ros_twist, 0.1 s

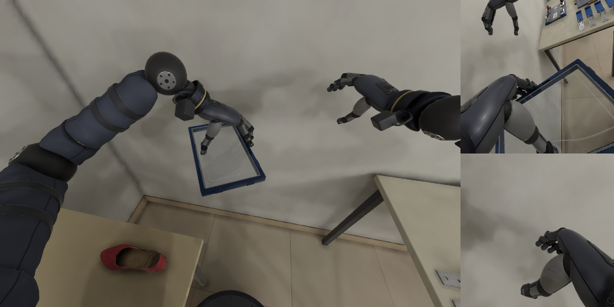R 574 -299 451, 62 16 -77, 74 20 64, 79, tips 15 0 124, 21 94 125, 4 94 126, -13 94 122, -28 95 107. L 472 4 382, -5 -6 -100, -28 96 -4, 96, tips 15 21 118, 21 -106 124, 4 -105 125, -12 -105 122, -27 -99 105. Base. Head 0 45. Camera 139 1 694, 70 0 -71, 0 -100 0

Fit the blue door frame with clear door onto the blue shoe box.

right_twist: {linear: {x: -0.021, y: -0.007, z: 0.006}, angular: {x: 0.00, y: 0.00, z: 0.00}}
right_gripper: {position: 0.079}
right_thumb: {thumb_x: 0.000, thumb_y: 0.000, thumb_z: 0.000}
right_index: {index_x: 0.000, index_y: 0.000, index_z: 0.000}
right_middle: {middle_x: 0.000, middle_y: 0.000, middle_z: 0.000}
right_ring: {ring_x: 0.000, ring_y: 0.000, ring_z: 0.000}
right_little: {little_x: 0.000, little_y: 0.000, little_z: 0.000}
left_twist: {linear: {x: -0.015, y: -0.008, z: 0.006}, angular: {x: 0.07, y: 0.04, z: -0.09}}
left_gripper: {position: 0.096}
left_thumb: {thumb_x: 0.000, thumb_y: 0.000, thumb_z: 0.000}
left_index: {index_x: 0.000, index_y: 0.000, index_z: 0.000}
left_middle: {middle_x: 0.000, middle_y: 0.000, middle_z: 0.000}
left_ring: {ring_x: 0.000, ring_y: 0.000, ring_z: 0.000}
left_little: {little_x: 0.000, little_y: 0.000, little_z: 0.000}
cmd_vel: {linear: {x: -0.211, y: 0.004}, angular: {z: -0.43}}
head: {pan: 0.00, tilt: 0.00}
